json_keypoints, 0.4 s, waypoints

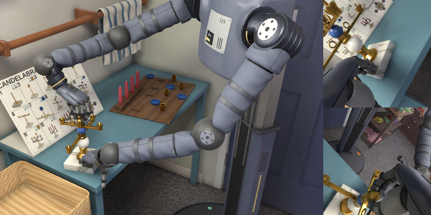R 547 -184 213, 0 0 -100, -78 62 0, 16, tips 15 30 125, 24 61 126, 6 60 126, -10 40 66, -22 39 60. L 527 -67 32, 12 -15 -98, -13 98 -17, 96, tips 15 12 123, 21 -105 124, 4 -107 125, -13 -107 122, -28 -104 102. Base. Camera 735 935 882, -36 -79 -49, -91 40 3
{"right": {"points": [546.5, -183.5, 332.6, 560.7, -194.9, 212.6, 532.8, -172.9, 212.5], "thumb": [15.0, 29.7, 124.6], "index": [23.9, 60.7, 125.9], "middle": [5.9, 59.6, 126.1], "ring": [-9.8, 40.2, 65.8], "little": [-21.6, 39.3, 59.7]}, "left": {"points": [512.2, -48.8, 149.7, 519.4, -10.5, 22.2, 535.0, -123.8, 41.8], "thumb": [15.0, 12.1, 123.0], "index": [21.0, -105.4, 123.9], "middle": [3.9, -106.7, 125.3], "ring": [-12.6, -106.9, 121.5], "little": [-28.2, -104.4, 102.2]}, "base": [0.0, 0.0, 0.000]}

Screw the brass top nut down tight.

{"right": {"points": [547.2, -184.6, 330.9, 548.9, -195.4, 211.0, 544.9, -175.3, 210.9], "thumb": [16.0, 41.6, 121.7], "index": [22.9, 53.8, 124.0], "middle": [5.9, 54.9, 123.1], "ring": [-9.8, 40.2, 61.3], "little": [-20.6, 39.3, 56.7]}, "left": {"points": [512.1, -49.6, 146.6, 518.6, -9.6, 19.6, 534.1, -123.2, 37.6], "thumb": [15.0, 12.0, 123.1], "index": [21.1, -105.7, 124.2], "middle": [4.3, -103.3, 126.1]}, "base": [0.0, -0.1, 0.000]}
